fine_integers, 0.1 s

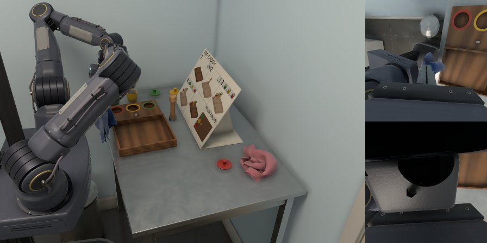R 233 202 200, -29 -4 -96, 95 14 -29, 3. L 219 302 202, -29 -4 -96, 95 14 -30, 2. Base. Camera 323 -946 900, 15 81 -56, 98 -17 2
23260,20185,20043,-19098,-22182,3279,267,21923,30217,20178,-19179,-22117,3356,174,0,0,0

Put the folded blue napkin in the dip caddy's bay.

22313,20099,18862,-18835,-21868,3858,6,20974,30123,18887,-18781,-21872,3848,0,5,2,-2
